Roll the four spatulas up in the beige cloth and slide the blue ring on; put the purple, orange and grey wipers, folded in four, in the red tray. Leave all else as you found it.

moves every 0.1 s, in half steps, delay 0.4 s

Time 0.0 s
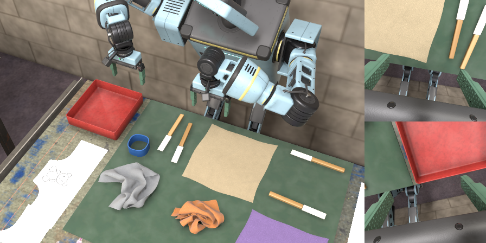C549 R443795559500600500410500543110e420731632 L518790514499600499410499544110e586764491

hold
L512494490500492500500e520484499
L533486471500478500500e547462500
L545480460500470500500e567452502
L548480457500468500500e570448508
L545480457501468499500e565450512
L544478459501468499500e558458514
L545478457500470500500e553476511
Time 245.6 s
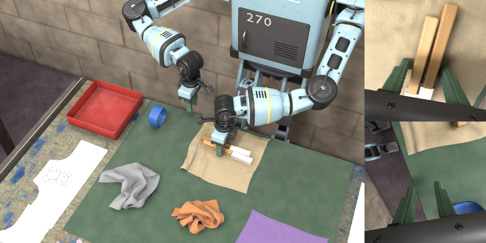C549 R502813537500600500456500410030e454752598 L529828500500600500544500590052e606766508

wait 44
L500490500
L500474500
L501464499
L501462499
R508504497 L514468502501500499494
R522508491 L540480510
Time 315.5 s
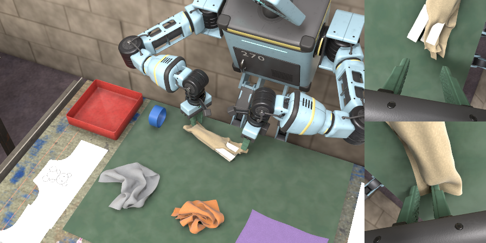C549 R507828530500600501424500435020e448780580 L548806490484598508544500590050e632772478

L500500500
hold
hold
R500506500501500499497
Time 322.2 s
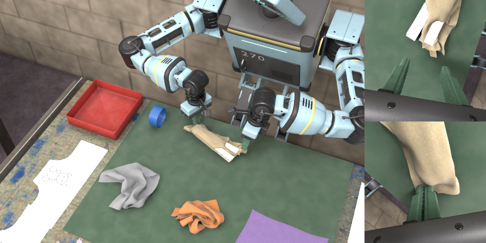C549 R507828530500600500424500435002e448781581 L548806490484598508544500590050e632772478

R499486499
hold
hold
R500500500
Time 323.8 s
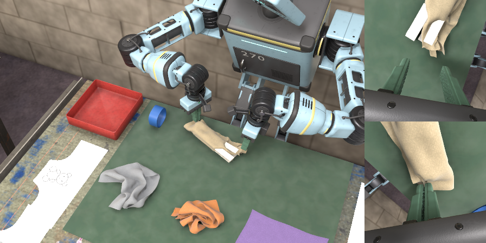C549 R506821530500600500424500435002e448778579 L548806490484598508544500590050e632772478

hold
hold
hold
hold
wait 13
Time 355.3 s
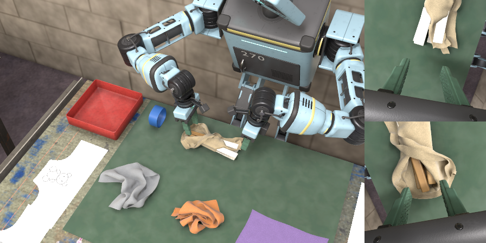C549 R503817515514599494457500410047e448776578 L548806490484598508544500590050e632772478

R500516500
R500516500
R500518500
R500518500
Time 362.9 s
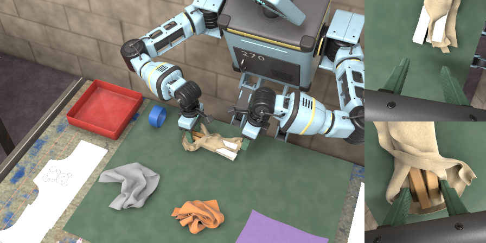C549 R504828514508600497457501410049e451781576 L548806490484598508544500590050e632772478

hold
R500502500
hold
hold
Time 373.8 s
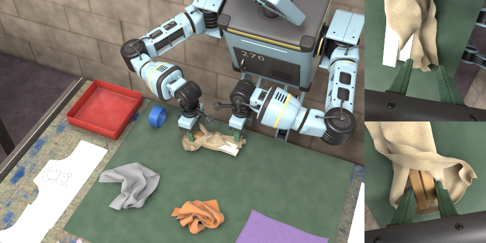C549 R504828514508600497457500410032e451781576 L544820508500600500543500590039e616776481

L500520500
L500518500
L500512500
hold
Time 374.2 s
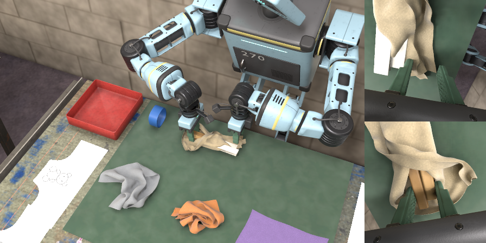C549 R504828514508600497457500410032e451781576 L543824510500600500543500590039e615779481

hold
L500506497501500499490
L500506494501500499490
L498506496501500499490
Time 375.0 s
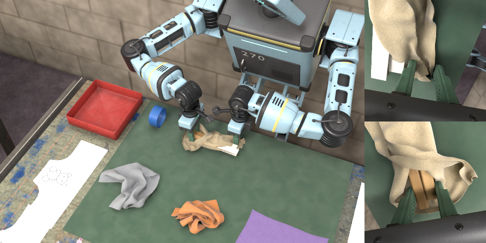C549 R504828515507600497457500410032e451781576 L543827509499600500543500590029e615781482

L501504499501500499497
L501504499500500500495
hold
hold
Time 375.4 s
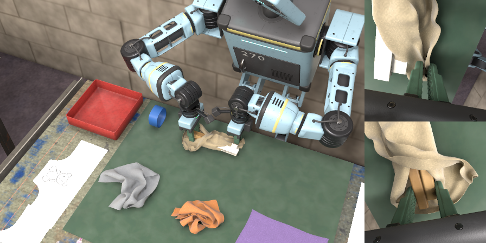C549 R504828515507600497457500410032e451781576 L543828509499600500543500590009e615781482

hold
L501504501501500499490
hold
hold
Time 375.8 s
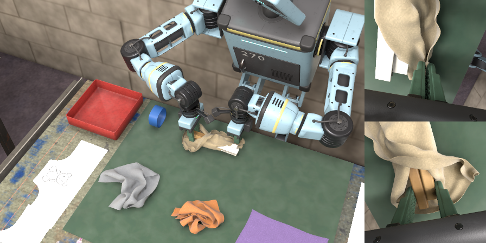C549 R504828515507600497457500410032e451781576 L543827508499600500543501590003e615781482

hold
L507502496
L512502493
L515500492
L515498492
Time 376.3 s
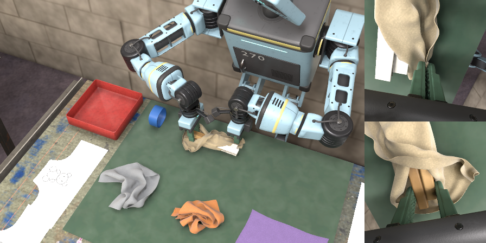C549 R504828515507600497457500410032e451781576 L542827508499600500543500590003e615781482

L515498490e513490495
L515498490
L511500494
hold
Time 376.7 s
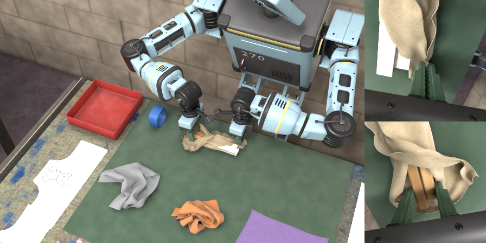C549 R504828515507600497457500410032e451781576 L544827507499600500543500590003e617781481

hold
L508502497
L514502491
L517502488
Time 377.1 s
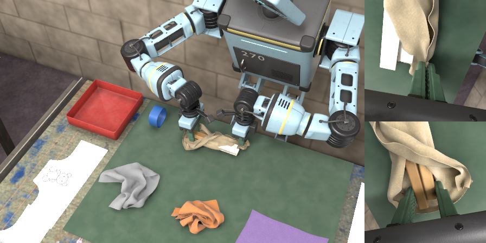C549 R505828515508600497457500410032e451781576 L546827505499600500543500590003e620779480

L517502491
L517502491500500497500
L515502490
L512502493
hold
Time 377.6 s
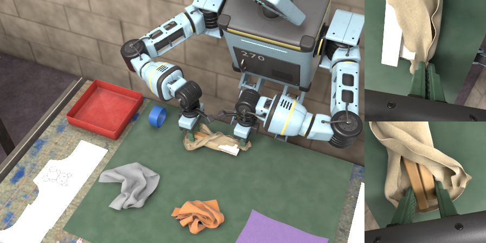C549 R505828515508600497457500410032e451781576 L548826504499600500543500590003e622779480

hold
hold
hold
hold
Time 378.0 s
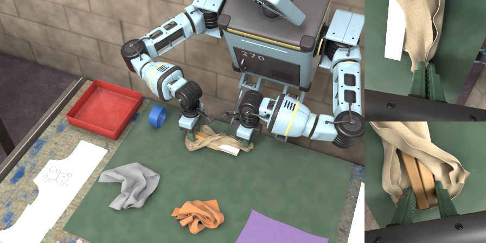C549 R505828515508600497458500409032e451781575 L550826502498600500544500590003e625779480

hold
hold
hold
hold
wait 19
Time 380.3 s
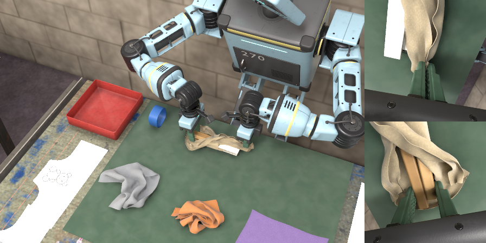C549 R505828514508600497457500410032e451781575 L550826502499600500543500590003e625779479

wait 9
L492504506
L481504515
L475502518
L474500516
L482500511
hold
hold
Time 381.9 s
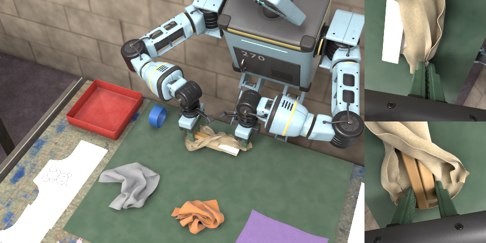C549 R504828514508600497457500410032e451781576 L548827504500600500543500590003e622780480

hold
R501490501503500506500
R503480500505500510500
R501476499506500511500
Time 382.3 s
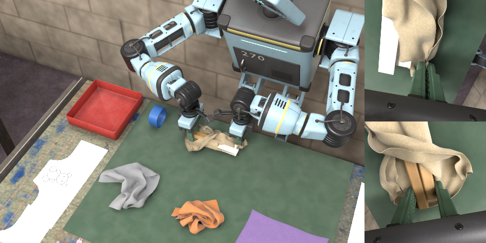C549 R504828514508600497457500410032e451781576 L545827506500600500543500590003e617780481

R501476499506500511500
R501478499505500513500
R501476499505500513500
R501476499506500511500e512472476
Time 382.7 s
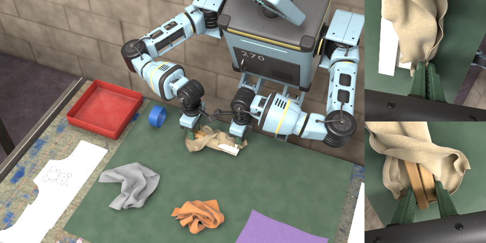C549 R504826515504600498457500410032e452779574 L544827506500600500543500590003e618780481

R504476498506500511500e511466477
hold
R500494500
hold
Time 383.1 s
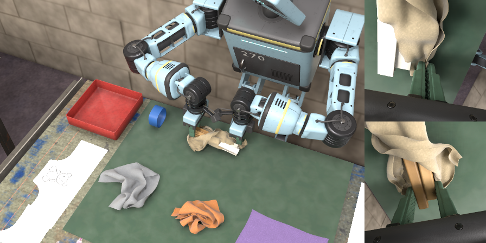C549 R505820514493600503457500410032e454776568 L544827506500600500543500590003e618780481

R500500500
hold
hold
hold
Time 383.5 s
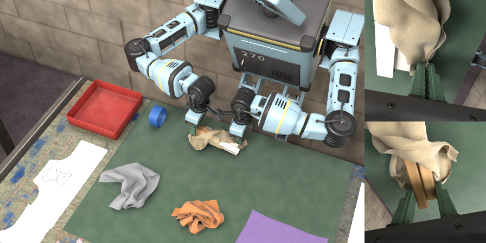C549 R505817514489599506456500410032e456771565 L544827506500600500543500590003e618780481

hold
hold
hold
hold
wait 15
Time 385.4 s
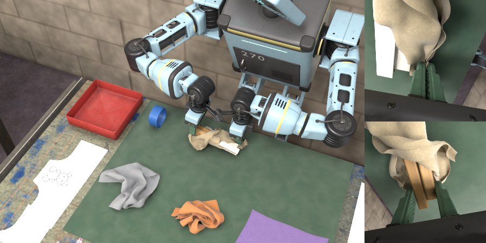C549 R505818514489599505456500410032e456771565 L544827506500600500543500590003e618780481

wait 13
L510502495
L517502491
L519500488
L521500487
L521502487
R499498499500500500500 L519504488
L512504493
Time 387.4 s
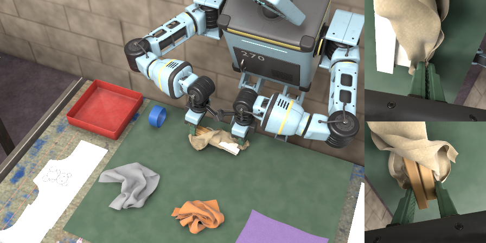C549 R505818514489599505456500410032e456771565 L547827505499600500543500590003e620780480

hold
hold
hold
L508504494
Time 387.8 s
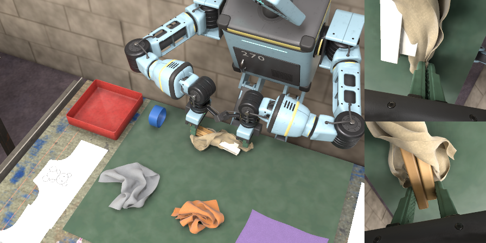C549 R506818514489599506457500410032e456771565 L550826503499600500544500590003e624780480

L512504490
L514502488
L514504488
L515504487
L515504487
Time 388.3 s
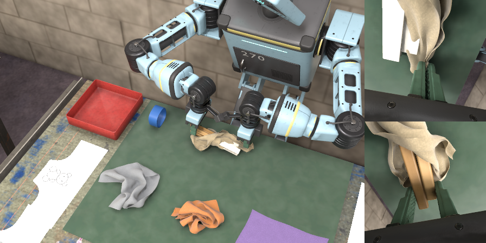C549 R506818514489599506457500410032e456771565 L551826502498600501544500590003e625780480

L514506491
hold
hold
hold
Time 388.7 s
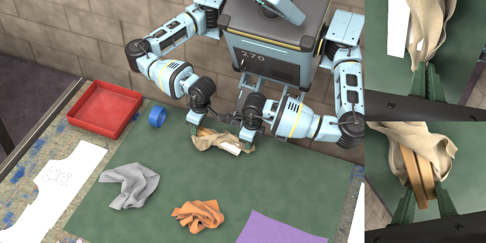C549 R506818514489599505457500410032e456771564 L552826500498600501544500590003e627780479

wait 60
L497504506
L486502515
L481500520
R496498502 L478500521e469492504
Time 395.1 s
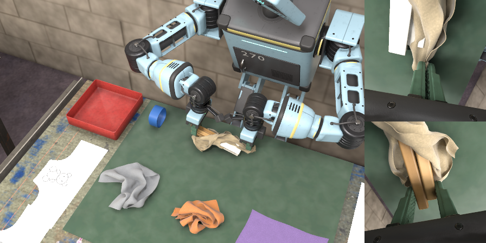C549 R506818514489599505457500410032e456771564 L552826500498600501544500590003e628780479

L475498521
L475498521
L485500513
hold
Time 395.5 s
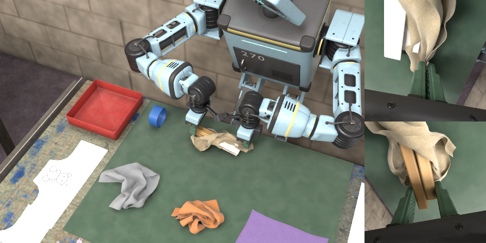C549 R505818514489599506457500410032e456771565 L550826502500600500543500590003e624780480

hold
hold
R500502500498500496500 L499488501500500503500
R500504500497500492500 L499476501502500504500
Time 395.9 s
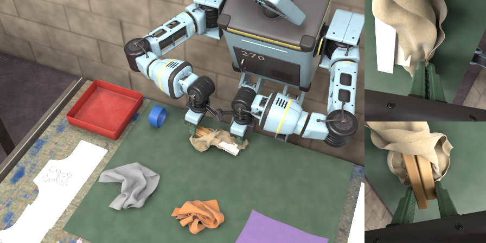C549 R505818514489599506456500410032e456771565 L545826506500600500543500590003e618779481

R499504501495500490500 L499474501503500506500
R499504501494500489500 L500474503503500506500
R497504500494500489500 L500474503503500506500
R499504501495500490500 L499474501503500506500
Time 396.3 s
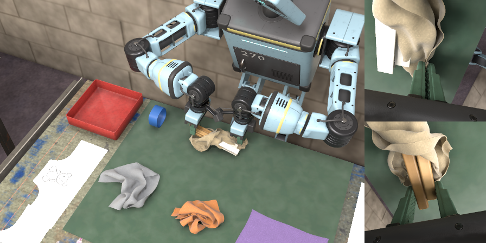C549 R505818514490599505456500410032e455771566 L545825506499600500543500590003e618779481

R499504501495500490500 L496470496503500506500
R500504500495500490500 L494468492504500507500
R497504500495500490500 L495466490503500508500
R499504501495500490500 L497468489503500508500
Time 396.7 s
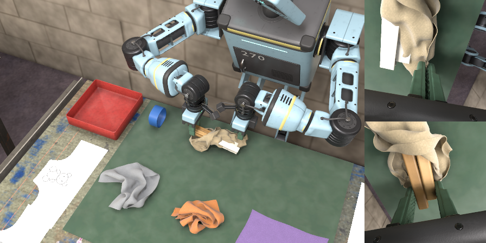C549 R505819514498600501457500410032e453773570 L545819507495600503543500590003e620777480

L492468485503500508500
L489472482504500507500
L489472479504500507500
L489474479503500508500
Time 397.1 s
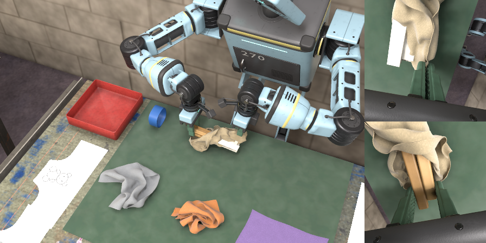C549 R504820515504600498457500410032e451775574 L544813506490599505543500590003e622775479

L491478480503500508500
L491486483503500508500
L491488483503500508500
L492488485503500506500
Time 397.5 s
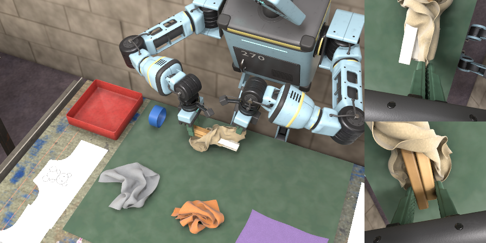C549 R504820515508600497457500410032e450776575 L542806502484598508543499590003e624773479

L495490490
L498494496
L501496499499500501500
hold
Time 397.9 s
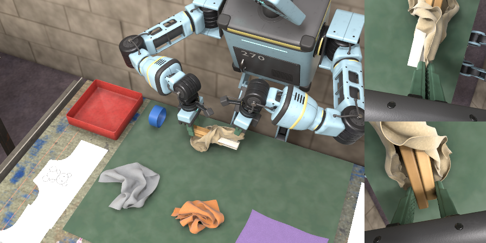C549 R504820515509600496456500410032e450776575 L540802498478597511544500590003e625772478

R500502500
hold
hold
hold
